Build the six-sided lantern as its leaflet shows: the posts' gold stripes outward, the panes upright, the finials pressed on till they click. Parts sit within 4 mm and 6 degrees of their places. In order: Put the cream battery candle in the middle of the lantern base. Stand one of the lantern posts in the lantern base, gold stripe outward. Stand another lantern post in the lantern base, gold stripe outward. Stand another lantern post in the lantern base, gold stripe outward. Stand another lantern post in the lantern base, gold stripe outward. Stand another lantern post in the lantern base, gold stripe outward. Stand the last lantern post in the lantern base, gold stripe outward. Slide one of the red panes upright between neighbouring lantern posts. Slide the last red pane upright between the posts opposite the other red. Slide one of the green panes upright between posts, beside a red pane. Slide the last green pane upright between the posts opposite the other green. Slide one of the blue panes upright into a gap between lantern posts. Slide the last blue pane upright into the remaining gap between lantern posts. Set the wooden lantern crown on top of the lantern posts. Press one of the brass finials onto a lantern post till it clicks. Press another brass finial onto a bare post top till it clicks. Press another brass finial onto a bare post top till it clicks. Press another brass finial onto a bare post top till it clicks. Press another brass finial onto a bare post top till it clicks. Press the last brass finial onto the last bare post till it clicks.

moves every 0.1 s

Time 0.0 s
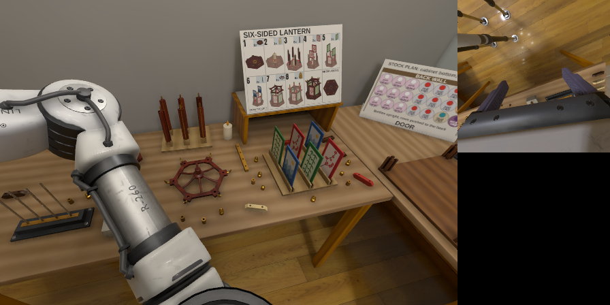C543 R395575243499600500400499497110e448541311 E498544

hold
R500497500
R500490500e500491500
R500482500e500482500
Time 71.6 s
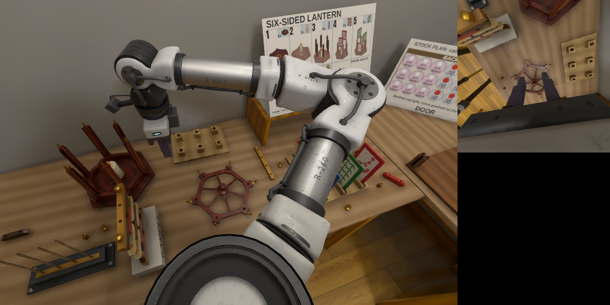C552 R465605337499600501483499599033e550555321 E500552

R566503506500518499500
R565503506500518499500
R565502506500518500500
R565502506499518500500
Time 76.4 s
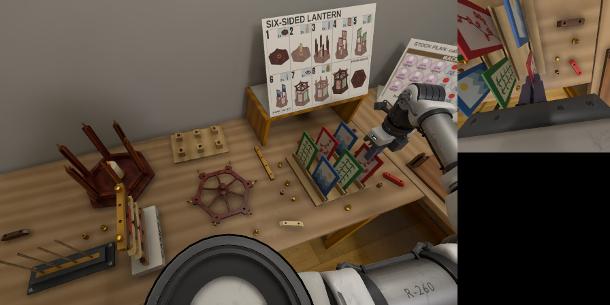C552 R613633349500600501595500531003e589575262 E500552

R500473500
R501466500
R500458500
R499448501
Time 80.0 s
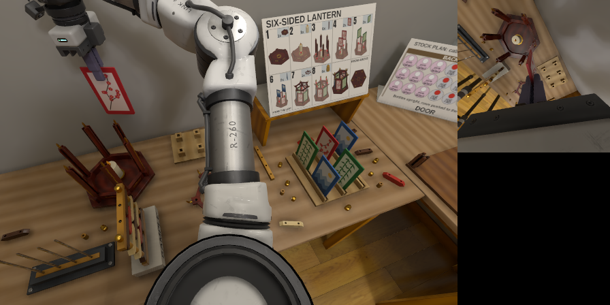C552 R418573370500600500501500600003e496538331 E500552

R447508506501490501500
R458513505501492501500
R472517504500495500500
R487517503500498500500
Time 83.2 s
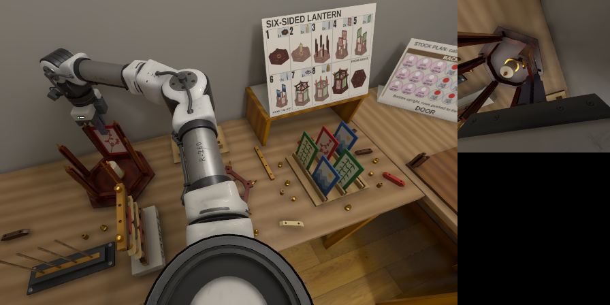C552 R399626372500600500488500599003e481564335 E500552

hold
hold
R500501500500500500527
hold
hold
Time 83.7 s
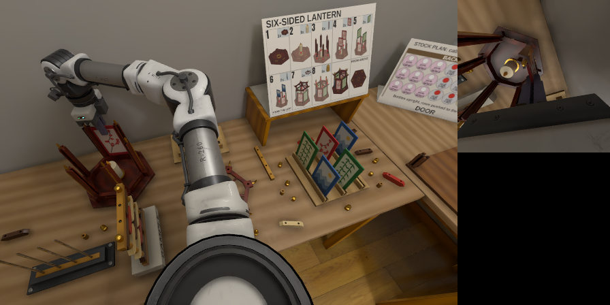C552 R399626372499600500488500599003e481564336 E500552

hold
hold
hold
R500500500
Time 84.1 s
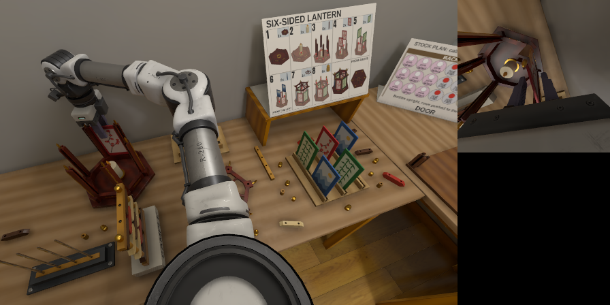C552 R399626372499600500488500599030e481564336 E500552

hold
R500494500
R500483500
R505468500500501500500
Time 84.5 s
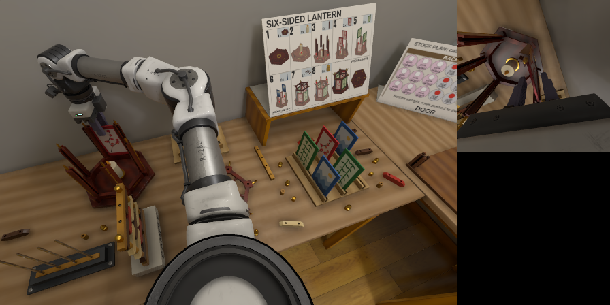C552 R399621372499600500488500599030e481563335 E500552

R514456500500503500500
R530455501500506500500
R547466500500510500500
R559480500500512500500
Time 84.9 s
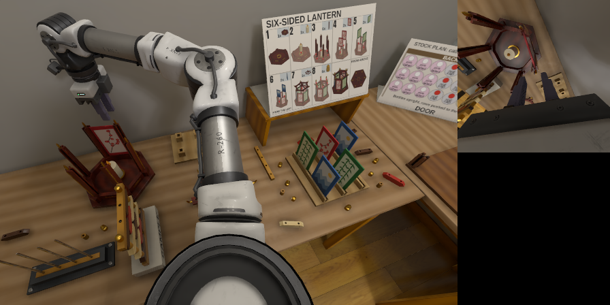C552 R413605372499600501499499600030e493553336 E500552

R564491500499513500500
R566497500499514500500
R566502499499514499500
R566503499499514499500
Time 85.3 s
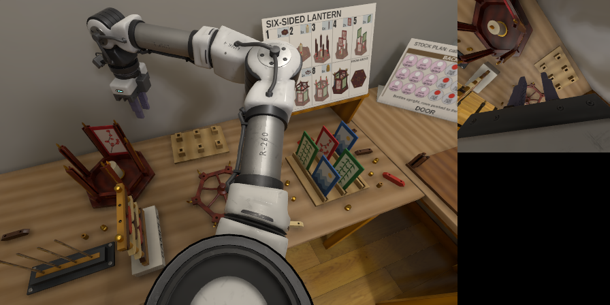C552 R441604371500600501518499598030e519550333 E500552

R566504500499514500500
R566504500499514500500
R566504499499514500500
R566503499500514499500
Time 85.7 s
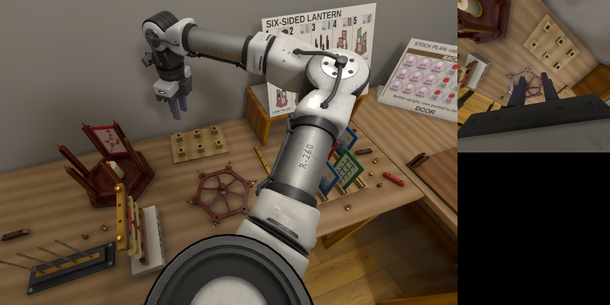C552 R468606371499600500538500592030e542549324 E500552

R566503500500513499500
R565503500500513500500
R565503500499514500500
R565503500499514500500
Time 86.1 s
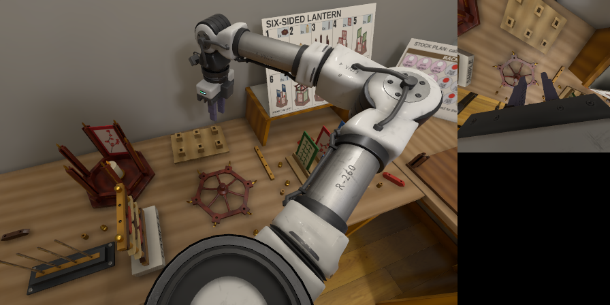C552 R496607371499600500556500583030e560549310 E500552

R565503499500513499500
R565503499500513499500
R566503500500514499500
R566503500500514500500
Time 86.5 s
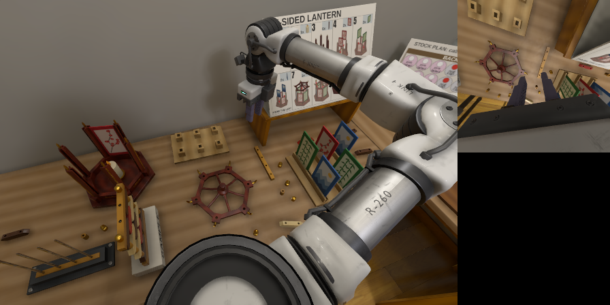C552 R524608370500600501571499570030e572550296 E500552

R565504499500513500500
R565504499500513500500
R565503500500514499500
R565503500500514499500
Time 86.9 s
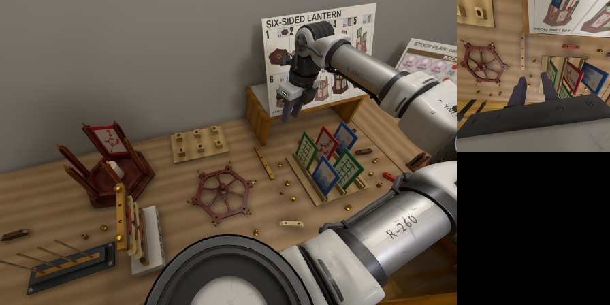C552 R551609370500600501584500555030e579551285 E500552

R565504500500513499500
R564507500500513500500
R561510500500513500500
R553514499500511499500
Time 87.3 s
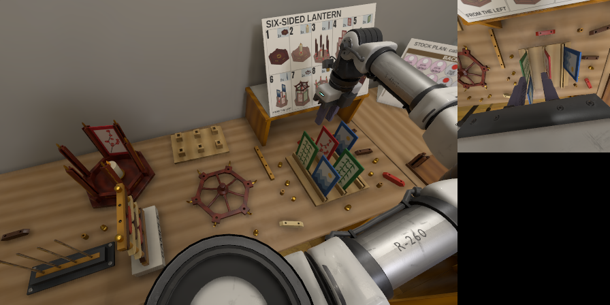C552 R577613369500600500592500538030e582554279 E500552

R540518500500508499500
R526519500500505499500
R513517500500503499500
R504512500
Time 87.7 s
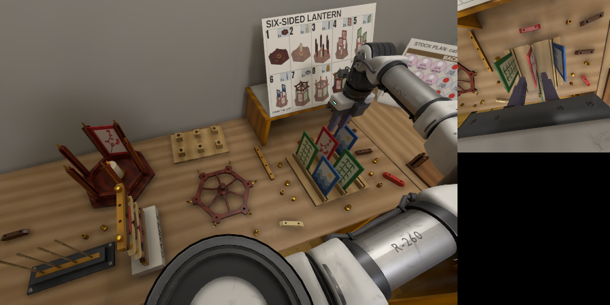C552 R587620369500600500595500532030e583558279 E500552

hold
R500502500
hold
R500500500
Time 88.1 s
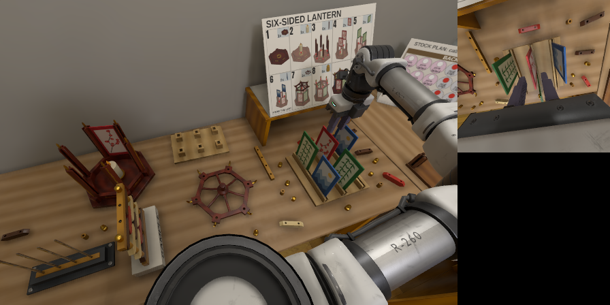C552 R587621369501600500595499532030e583559279 E500552

R499504500
R499512500500500501500
R500521500
R500525500
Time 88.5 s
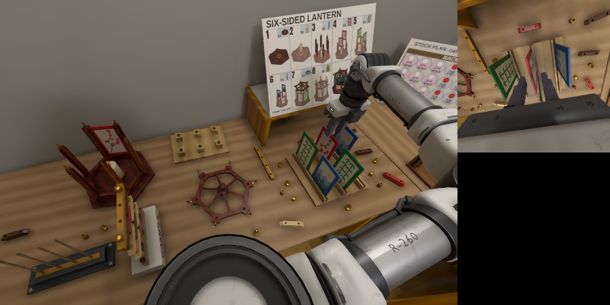C552 R587627369500600500595500532030e584562279 E500552

R500523500
R499518500
R500511500
hold
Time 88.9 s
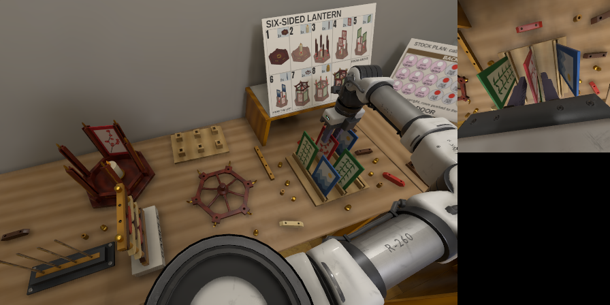C552 R587633369500600500595500532030e584565279 E500552

hold
hold
R500500500500500500470
hold
hold
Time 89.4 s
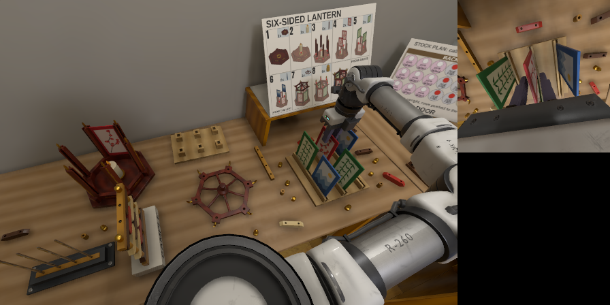C552 R587633369500600500595500532018e584565279 E500552

hold
hold
hold
R500494500
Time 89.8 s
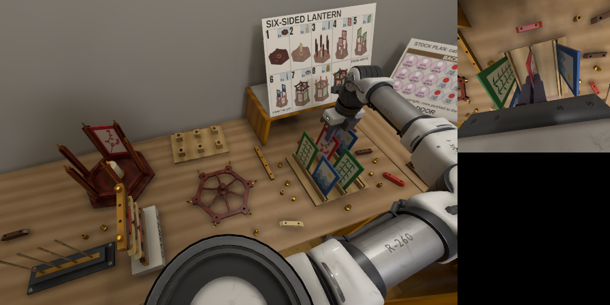C552 R587633369500600500595500532003e584565279 E500552

R500484500
R500473500
R500466500
R500458500
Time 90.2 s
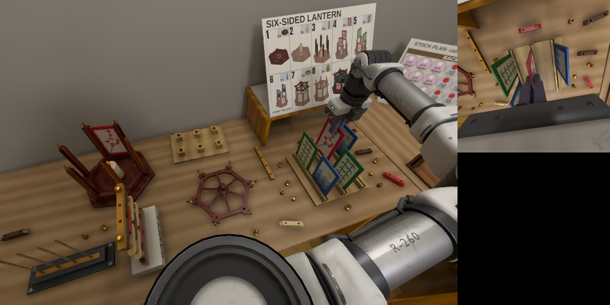C552 R587622369500600500595500532003e584561279 E500552

R499448500
R494441499500499500500e495475499
R486439497500497500500
R474443494500494500500
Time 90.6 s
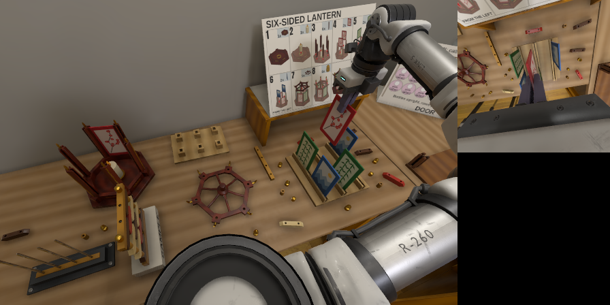C552 R583597368500600501594500534003e582550278 E500552

R461451492500492500500
R450463490500489500500
R443476488499488500500
R439486486499487501500
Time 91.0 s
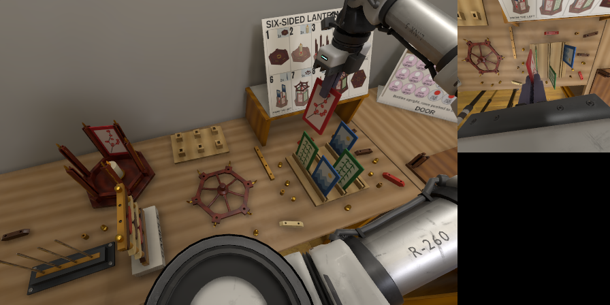C552 R561583364501600500587499549003e579541276 E500552

R436492486499486501500
R435494486500486501500
R435496486500486501500
R435496486500487501500
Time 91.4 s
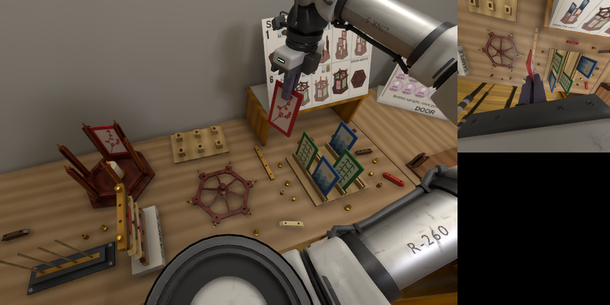C552 R534581358500600501575499566003e577537278 E500552

R435496487500486500500
R435496487500486500500e488502526
R435496486499486501500e486508532
R436496486499487501500e482504533
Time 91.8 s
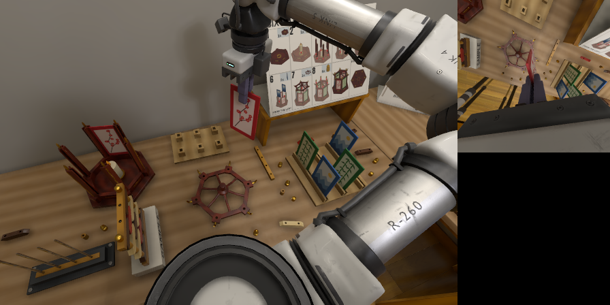C552 R507579352500600500561500579003e571537289 E500552

R436496486500487500500e476494531
R435496486500486500500
R435495486500486501500e468498536
R436495486500486501500e466507540
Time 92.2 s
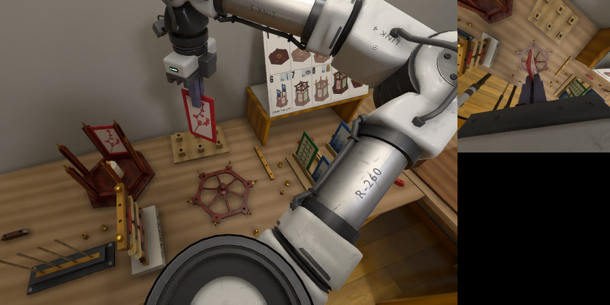C552 R480577347500600500544499590003e560534303 E500552

R437496486500486501500e460504538
R436496486500486500500
R436496486500487500500
R436496486500487500500
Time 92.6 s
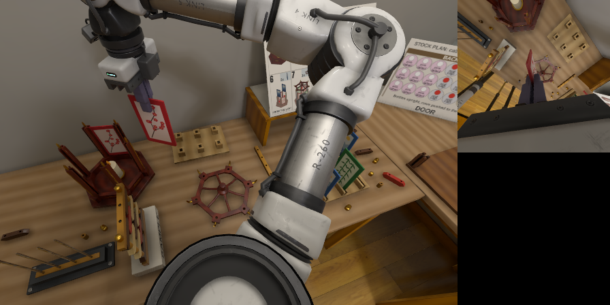C552 R453575341501600500525500597003e541533317 E500552

R436495486500486501500e444506529
R436496486500486501500e441511527
R436497486500487501500e439506520
R437499487501487500500
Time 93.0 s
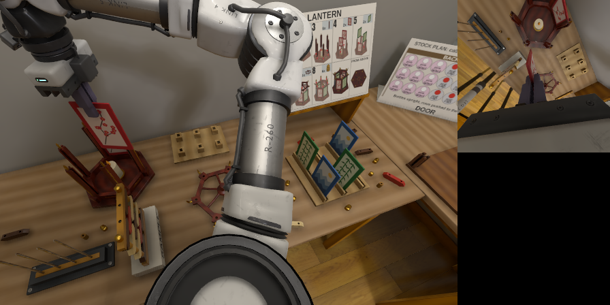C552 R426574336500600500506500600003e517535328 E500552

R440502487501487500500
R448508489500489501500
R459514491500491501500
R473516495500494501500
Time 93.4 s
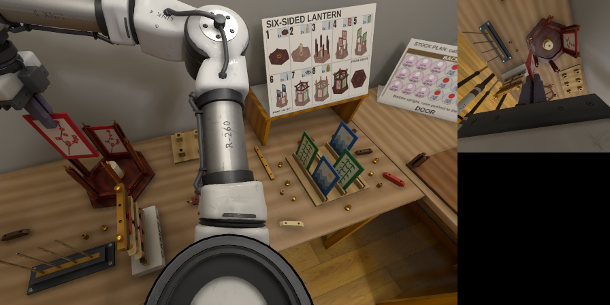C552 R406578331500600500490500600003e495537330 E500552

R486516498
R496512500500499500500
R500506500
hold
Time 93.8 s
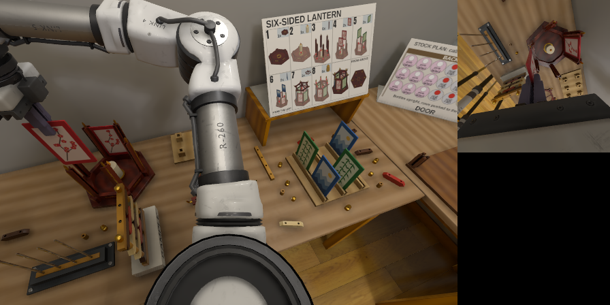C552 R403582331500600500489500599003e492539331 E500552

hold
R500505500
R500510500501500500500
R500513500
R500513500
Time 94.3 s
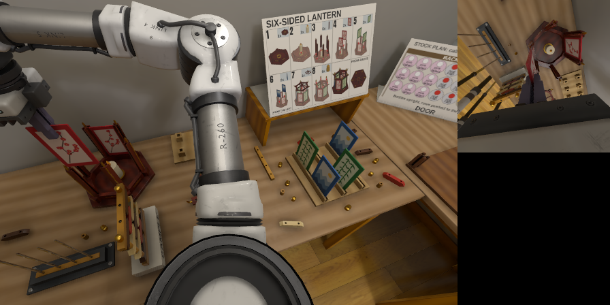C552 R403585331500600501488499599003e492540331 E500552

R500511500
R500509500
R500505500
hold
